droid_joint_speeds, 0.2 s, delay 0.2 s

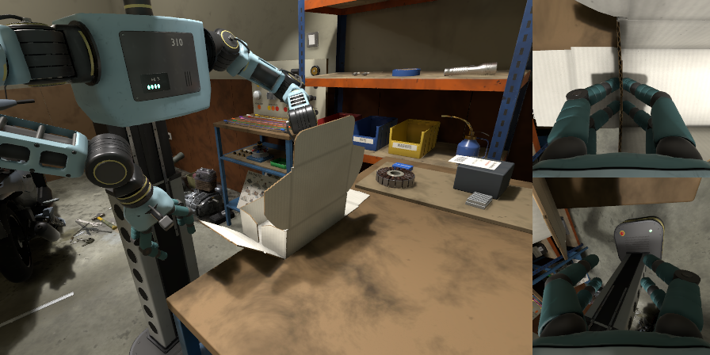R joints 90 75 -129 137 -102 46 -23, 264 -170 919, -9 39 -92, -17 -91 -37, 58, tips 19 -37 131, 19 37 131, -19 37 131, -19 -37 131. L joints 33 57 -62 119 -139 71 -42, 428 205 889, 30 -6 -95, -18 -98 0, 0, tips 17 7 131, 19 -7 129, -19 -7 129, -19 7 129. Torso joints 795. Base. Camera 742 -449 1257, -56 73 -39, 80 59 -6

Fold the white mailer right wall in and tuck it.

[0.02, 0.02, 0.21, 0.07, 0.28, -0.20, -0.10, 0.49, 0.000, 0.000, 0.000, 0.000, 0.000, 0.000, 0.000, 0.000, 0.000, 0.000, 0.000, 0.000, -0.01, 0.01, 0.00, 0.02, -0.01, 0.00, 0.01, 1.00, 0.000, 0.000, 0.000, 0.000, 0.000, 0.000, 0.000, 0.000, 0.000, 0.000, 0.000, 0.000, 0.000, 0.000, 0.000, 0.00]
